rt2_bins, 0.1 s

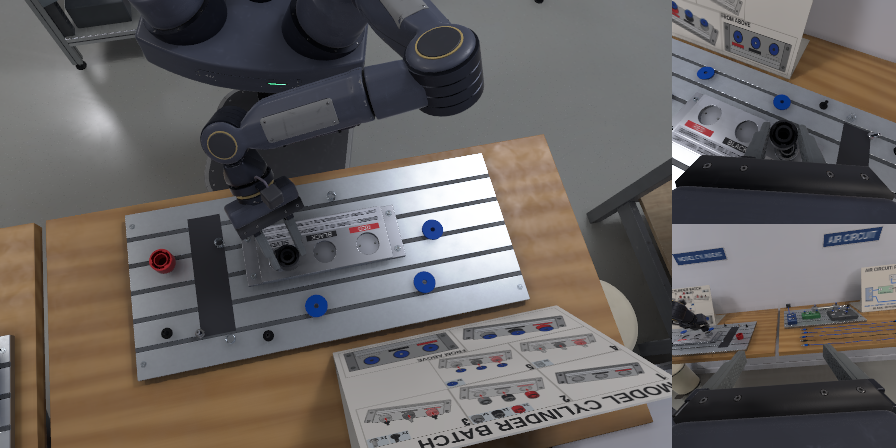R 237 -498 274, 91 30 -30, 31 -95 -2, 110. L 549 130 78, 57 41 -72, 59 -81 1, 39. Base. Camera 759 202 876, -32 1 -95, -10 99 4

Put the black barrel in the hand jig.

0 128 128 128 128 128 128 0 121 141 126 128 129 137 255 128 128 128
